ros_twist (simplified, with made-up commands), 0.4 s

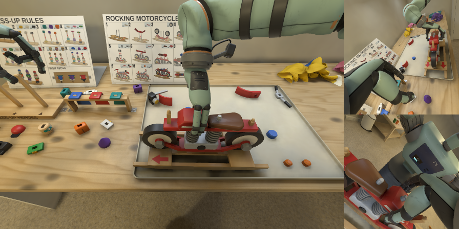R 463 -55 184, -1 3 -100, -100 3 1, 63, tips 13 1 105, 18 76 106, 3 76 106. L 500 299 285, -25 -24 -94, -71 71 0, 22, tips 13 -15 104, 12 -63 105, 6 -36 62. Base. Head 0 31. Camera 245 2 450, 66 0 -75, 0 -100 0

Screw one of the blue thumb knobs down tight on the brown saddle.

right_twist: {linear: {x: -0.001, y: 0.000, z: 0.016}, angular: {x: 0.00, y: 0.00, z: 0.00}}
right_gripper: {position: 0.064}
right_thumb: {thumb_x: 0.000, thumb_y: 0.000, thumb_z: 0.000}
right_index: {index_x: 0.000, index_y: 0.000, index_z: 0.000}
right_middle: {middle_x: 0.000, middle_y: -0.002, middle_z: -0.002}
left_twist: {linear: {x: 0.000, y: 0.000, z: 0.000}, angular: {x: 0.00, y: 0.00, z: 0.00}}
left_gripper: {position: 0.023}
left_thumb: {thumb_x: 0.000, thumb_y: 0.000, thumb_z: 0.000}
left_index: {index_x: 0.000, index_y: 0.000, index_z: 0.000}
left_middle: {middle_x: 0.000, middle_y: 0.000, middle_z: 0.000}
cmd_vel: {linear: {x: 0.000, y: 0.000}, angular: {z: 0.000}}
head: {pan: 0.00, tilt: 0.00}
